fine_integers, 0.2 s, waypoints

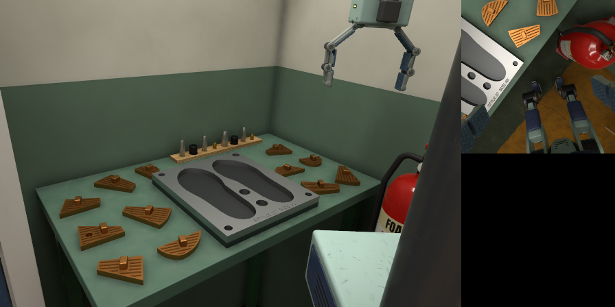R 432 0 1145, 0 0 -100, 0 -100 0, 138. Base. Camera -268 288 1284, 92 -3 -39, -1 -100 5
43246,-30,114495,31415,0,-1,13800,0,0,0

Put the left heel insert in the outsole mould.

43246,-30,114495,31415,0,-1,13800,0,0,0
